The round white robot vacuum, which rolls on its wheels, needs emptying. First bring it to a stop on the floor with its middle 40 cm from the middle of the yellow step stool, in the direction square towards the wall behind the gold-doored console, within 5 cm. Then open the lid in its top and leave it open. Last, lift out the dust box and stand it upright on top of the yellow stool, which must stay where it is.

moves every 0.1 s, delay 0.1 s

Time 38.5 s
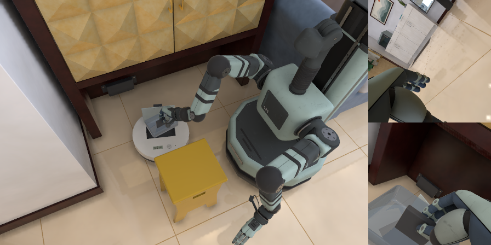C557 R479780433465594494447486584004t513531603i520547605m504547605r492536547e540683433 L569813301477593471571537561081t513510603i518411604m503411605r489410602e578711328

R509455487500482500500
R509455487500482500500
R510457486500481500500
R510460484500481500500
R511464481500481500500
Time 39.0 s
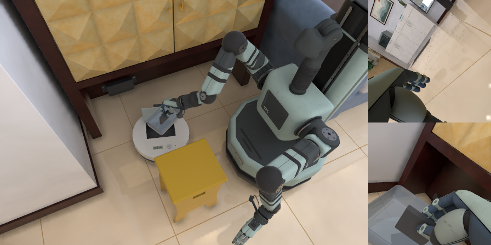C557 R484757426469594483422486561004t513531603i520547605m504547605r492536547e554664444 L569813301476593471571537560081t513510603i518411604m503411605r489410602e577711328

R511468479500481500500
R512472476500481500500
R514475473500481499500
R515479470500481499500
R516483466499481500500
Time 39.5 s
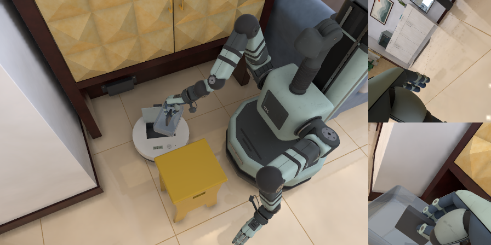C557 R490741414477594474406486531004t513531603i520547605m504547605r492536547e564655455 L569813301477593471571537560081t513510603i518411604m503411605r489410602e578711328

R516488463499481500500
R517492460500481500500
R518496458500481500500
R520499456500481500500
R520501455499481500500
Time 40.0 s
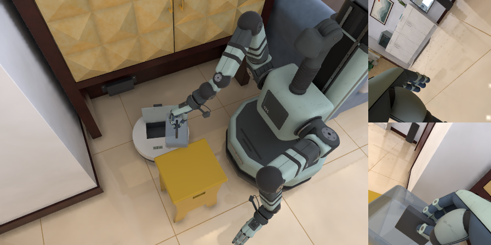C557 R499735394487594468401486498004t513531603i520547605m504547605r492536547e566654455 L569813301477593471571537561081t513510603i518411604m503411605r489410602e578711328

R519502456499481500500
R518503458500481500500
R517506461500482500500
R516515464500489500500i496481490m499482488
R514522469499496500500
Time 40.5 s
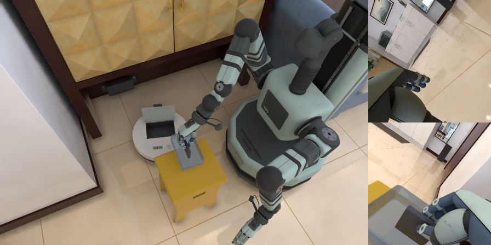C557 R509737371499594466407486465004t513531603i520547605m504547605r492536547e562658449 L569813301477593471571537561081t513510603i518411604m503411605r489410602e578711328

R511522478
R506517488
R502513496500500500500
R501510499
R500505501
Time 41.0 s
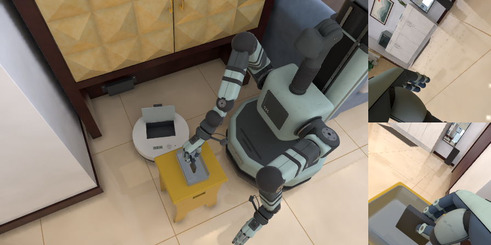C557 R513747361500594465408486462004t513531603i519547605m506547604r492536547e560663438 L569813301477593471571537561081t513510603i518411604m503411605r489410602e578711328

hold
R500500501
hold
Rt503527486i498485493m498487493
Rt501510497i499495498m499495498
Rt499500500i499500500m499500500
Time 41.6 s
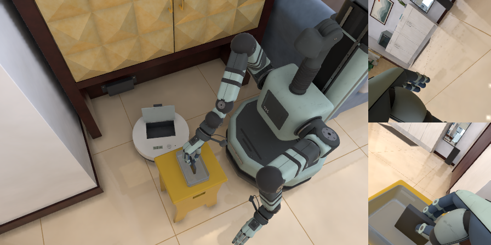C557 R513749361500594465408486462004t515530604i522547605m508547605r492536547e560663437 L569813301477593471571537561081t513510603i518411604m503411605r489410602e578711328

Rt499500500i498501500m498501500
Rt499500500i499501500
Rt500500499m500501499
Rt500498499i499503499m500503499
Rt499494500i500507500m500508500r500499502
Rt499492500i500508500m499508500r500499504
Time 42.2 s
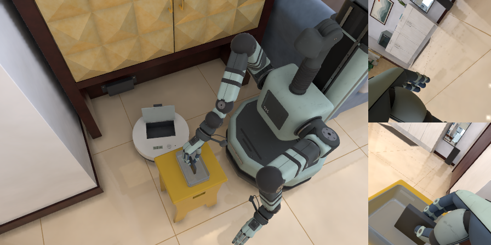C557 R513749361500594465409486462010t514528603i519550605m506550604r492536547e560663437 L569814301477593471571537561081t513510603i518411604m503411605r489410602e578711328

Rt499495501i501505501m499505501r500500505
R500498501r500499505
R500490502t500496500i500504500m500504500r500499504
R500480504t500493500i500507500m500507500r500499504
R499466509499500500500t500490500i500510500m500510500
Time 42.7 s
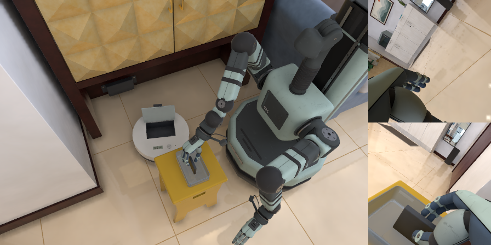C557 R513746361500594465408486462025t513520604i520558605m505558605r492534553e560663438 L569814301477593471571537561081t513510603i518411604m503411605r489410602e578711328

R496459517498502500500t500489500i500511500m500511500
R491465532496505501500t500488500i500511500m500512500
R486477544494508501500t500488500i500512500m500512500
R483485549492509500500t500488500i500512500m500512500
R484488547492509500500t500488500i500511500m500512500
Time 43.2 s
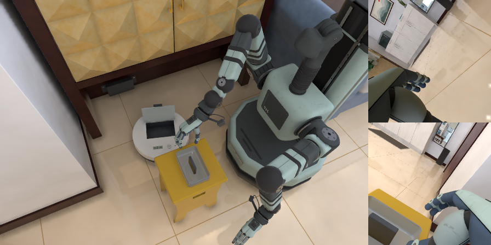C557 R508731375496591459406483471059t513504604i520575606m505575605r492534555e564655453 L569813301476593471571537560081t513510603i518411604m503411605r489410602e577711328

R487491537495507500500t500488499i500511499m500511500
R491494525497505501500t500491499i500508499m500509500
R496497513
hold
hold
